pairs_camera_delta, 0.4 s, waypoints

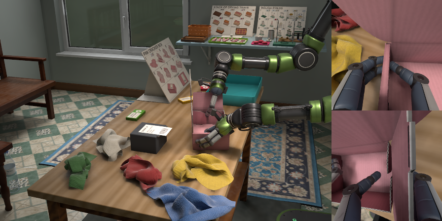R 180 8 1614, -32 92 22, -1 -24 97, 28, tips 0 -22 146, 12 23 147, -12 23 147. L 133 123 1445, -79 57 22, 3 -31 95, 3, tips 0 12 142, 12 -9 144, -12 -7 143. Base. Camera 1466, -2 -93 -37

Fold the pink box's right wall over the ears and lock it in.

R: position x=-2 y=-35 z=+24 rotation rx=-2.8 ry=-2.2 rz=+3.1 grip=-6 thumb thumb_x=+0 thumb_y=+0 thumb_z=+0 index index_x=+0 index_y=-9 index_z=-3 middle middle_x=+0 middle_y=-4 middle_z=-1 | L: position x=+2 y=+6 z=+5 rotation rx=-0.2 ry=-0.8 rz=+2.1 grip=-3 thumb thumb_x=+0 thumb_y=-21 thumb_z=-12 index index_x=+0 index_y=+18 index_z=-9 middle middle_x=+0 middle_y=+15 middle_z=-7 | base forward=+0 left=+0 turn_left=+0.0
